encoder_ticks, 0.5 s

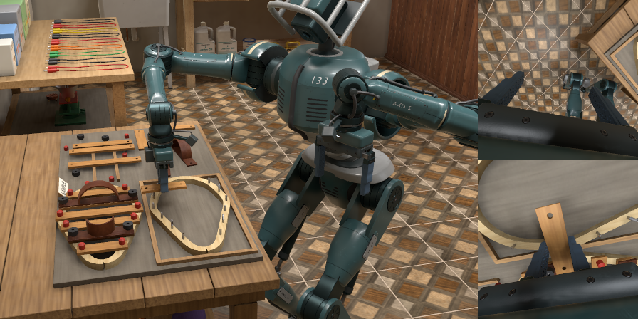R joints 100 45 -108 104 -86 77 -94, 455 -199 92, 0 0 -100, 49 87 0, 33. L joints 118 71 -93 111 107 -108 42, 380 342 274, 0 0 -100, 0 -100 0, 110. Torso joints 256. Base. Camera 1371 1055 855, -63 -66 -41, -72 69 0
3184,2562,815,3231,1071,2926,983,33,3386,2861,985,3307,3261,822,2521,110,256,0,0,2048

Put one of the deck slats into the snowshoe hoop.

3149,2278,851,3057,1104,2921,1101,0,3384,2863,985,3308,3261,823,2521,110,257,0,0,2048
